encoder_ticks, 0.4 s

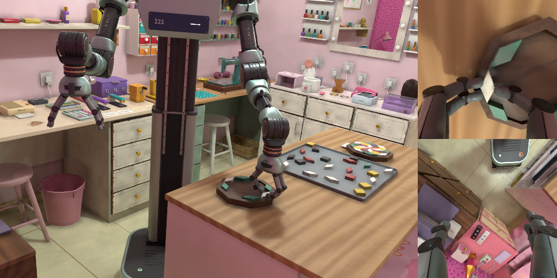R joints 29 7 85 7 -114 -91, 552 -284 241, 0 0 -100, 0 100 0, 126, tips 0 -75 146, 12 74 147, -12 74 147. L joints 26 9 50 9 -75 41, 534 324 27, 0 0 -100, -69 -73 0, 16, tips 0 19 130, 12 -14 131, -12 -14 131. Torso joints 931. Base. Camera 1719 22 629, -94 8 -33, 5 100 8
2375,2126,3019,2123,751,1016,126,0,-75,146,12,74,147,-12,74,147,2340,2152,2614,2145,1189,2509,16,0,19,130,12,-14,131,-12,-14,131,931,0,0,2048

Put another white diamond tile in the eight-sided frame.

2374,2127,3021,2124,750,1016,126,0,-75,146,12,74,147,-12,74,147,2314,2162,2691,2153,1139,2515,27,0,25,130,12,-22,131,-12,-21,131,931,0,0,2048
